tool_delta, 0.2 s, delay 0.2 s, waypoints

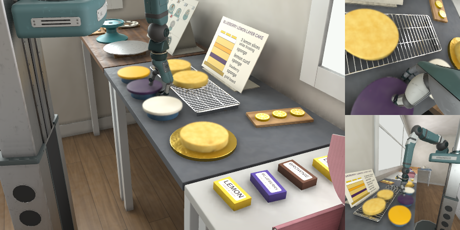R -74 570 1335, -49 80 35, 64 60 -47, 36, tips 16 22 124, 21 71 125, 4 74 125. Camera 1469, -1 46 89, 100 1 0

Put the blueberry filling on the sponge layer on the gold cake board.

R499487495500500499501t500499500i500502500m500500500
